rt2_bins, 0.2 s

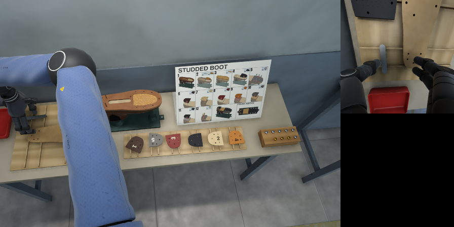R 769 237 836, -11 0 -99, -99 3 11, 84, tips 0 -54 177, 15 52 178, -15 53 178. Base. Camera 197 -319 1898, 45 -7 -89, -12 -99 2

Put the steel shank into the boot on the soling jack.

0 129 128 127 128 127 130 139 128 129 128 128 122 121 128 122 122 128 128 128
